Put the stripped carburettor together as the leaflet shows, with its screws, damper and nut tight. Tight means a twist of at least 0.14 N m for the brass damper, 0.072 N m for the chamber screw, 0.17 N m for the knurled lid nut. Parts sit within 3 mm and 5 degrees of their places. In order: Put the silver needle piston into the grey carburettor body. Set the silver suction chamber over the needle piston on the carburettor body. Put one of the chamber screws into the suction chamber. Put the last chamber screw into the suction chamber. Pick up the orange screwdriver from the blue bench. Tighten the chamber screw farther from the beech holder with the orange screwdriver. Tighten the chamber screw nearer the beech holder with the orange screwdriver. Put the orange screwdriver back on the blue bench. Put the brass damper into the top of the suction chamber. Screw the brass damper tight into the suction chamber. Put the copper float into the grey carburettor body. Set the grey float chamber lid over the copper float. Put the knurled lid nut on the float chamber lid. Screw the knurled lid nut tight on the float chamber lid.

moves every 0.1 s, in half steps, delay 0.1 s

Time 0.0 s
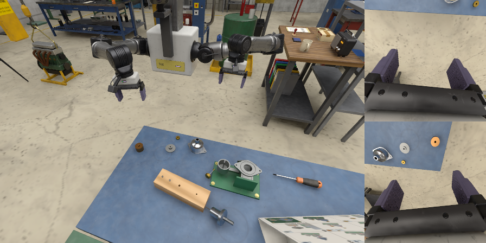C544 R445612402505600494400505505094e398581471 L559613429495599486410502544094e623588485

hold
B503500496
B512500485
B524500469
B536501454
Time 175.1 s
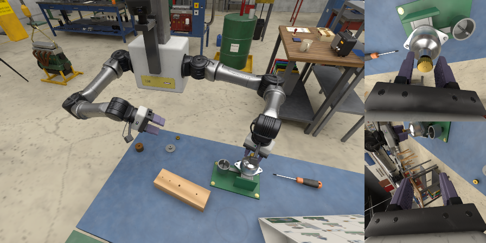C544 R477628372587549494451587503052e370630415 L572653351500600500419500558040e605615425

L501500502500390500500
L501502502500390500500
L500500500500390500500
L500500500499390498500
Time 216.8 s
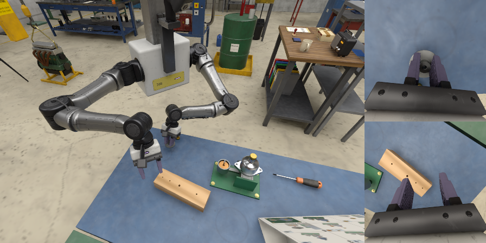C544 R471639327515591461406500465051e387602369 L479685397482592466412500547021e563654441

L534462478500490500500
L553446468500486500500
L565438461502484499500
L572440457502482499500
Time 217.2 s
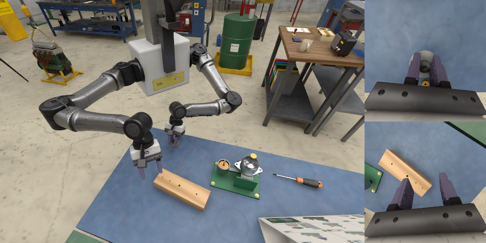C544 R472639327515591461406500465051e387602369 L487676392484592465408500540021e567650441

L575444455500480500500
L581454452500480500500
L584462450500480500500
L586472449500480500500
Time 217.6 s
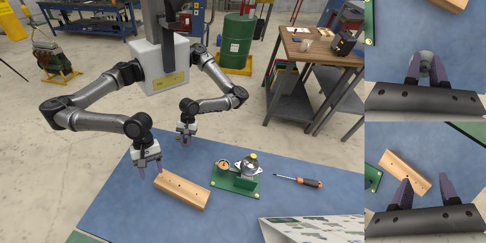C544 R472639327515591461406500465051e386602369 L504665382490593464404500527021e574642442

L588478448500482500500
L589486447499482498500
L589492447499482498500
L589494447497482499500
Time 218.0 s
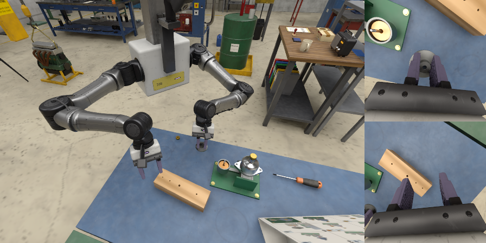C544 R472639327515591461406500465051e386602369 L523661371495593463401500513021e581637445

L589494447497482499500
L586496449498482501500
L577500454498484501500
L551514469497490499500
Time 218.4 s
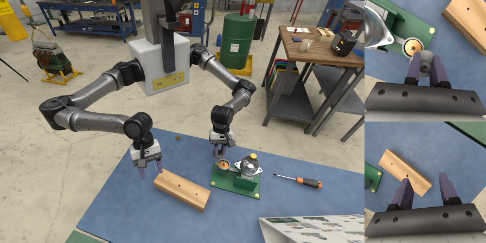C544 R472639327515591461406500465051e386602369 L542660360499592461400499500021e584634446

L525528483499494498500
R498500501 L507524496
L502510499
hold
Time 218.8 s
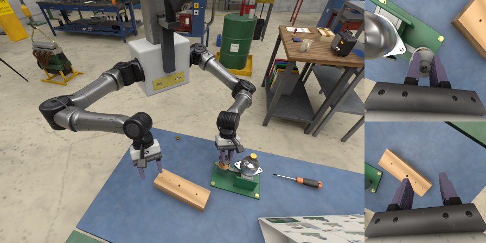C544 R471639327515591461406500465051e386602369 L547664357502592461400500496021e584635446

L500500500
hold
hold
hold
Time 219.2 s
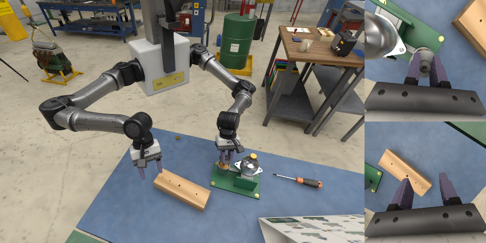C544 R471639327515591461406500465051e386602369 L547664357502592461400500497021e584635446

L497500499
hold
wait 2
L501508502
L501518502
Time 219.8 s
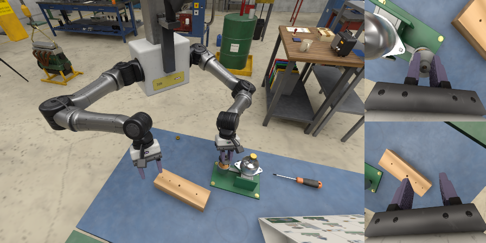C544 R471639327515591461406500465051e386602369 L547664357502592461400500497021e583635446

L501526502
L500530500
L500532500
L500528500
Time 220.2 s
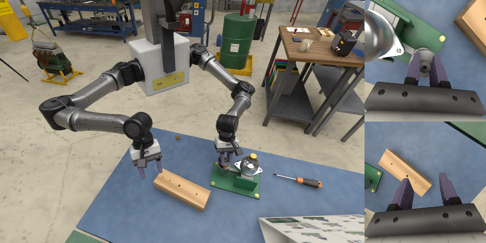C544 R471639327515591461406500465051e386602369 L547669357501592461400500497021e583638447

L500516500
L500506500
L500500500
hold
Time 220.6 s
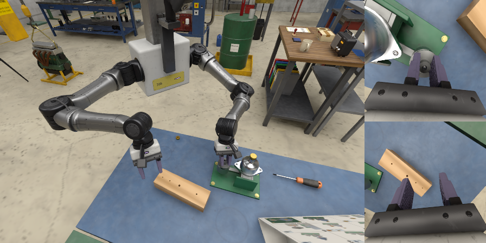C544 R471639327515591461406500465051e386602369 L547674357501592461400500497021e583640448

hold
hold
hold
L502498499
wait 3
L500502500
L500506500
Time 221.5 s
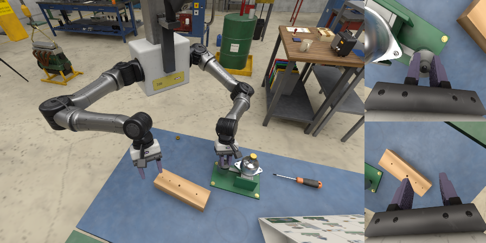C544 R471639327515591461406500465051e386602369 L547673357501592461400500497021e583640448

L500510500
L500512500
L500510500
hold
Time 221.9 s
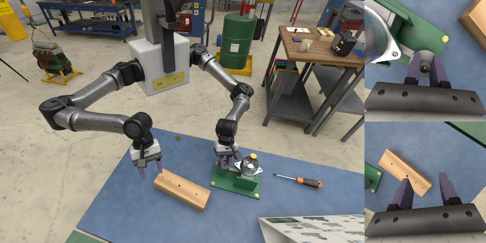C544 R471639327515591461406500465051e386602369 L547675357501592461400500497021e583641448

hold
L500500500
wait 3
L500502500500500500513
L500506500
hold
hold
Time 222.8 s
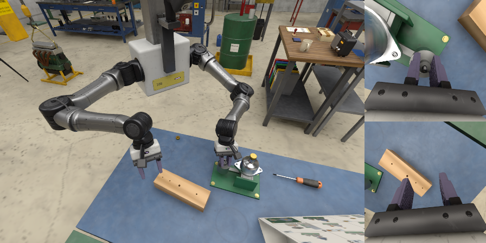C544 R471639327515591461406500465051e386602369 L547675357501592461400500497021e583641448

hold
hold
L496506500
hold
hold
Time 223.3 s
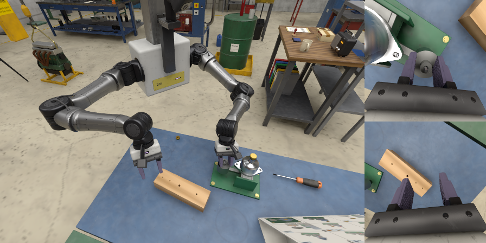C544 R472639327515591461406500465051e386602369 L547675357502592461400500497033e583641448

hold
L493480508
L487460521501498502510
L467466544506492503500
L445490566513486506500
